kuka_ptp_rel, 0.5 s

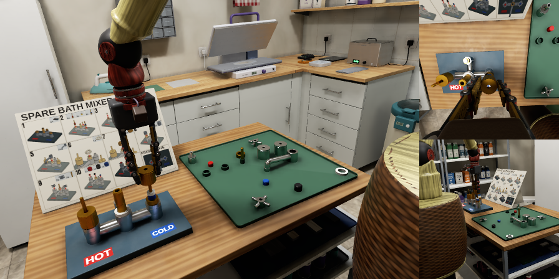R joints -37 30 28 80 0 42 42, 540 387 160, 0 0 -100, -8 -100 0, 38. Torso joints 371. Base. Camera -20 533 486, 78 -46 -42, -54 -84 -7

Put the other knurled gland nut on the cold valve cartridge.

PTP_REL {A1 -0.07, A2 0.67, A3 0.13, A4 -0.41, A5 -0.02, A6 -0.38, A7 0.08}
GRIP(25.4)
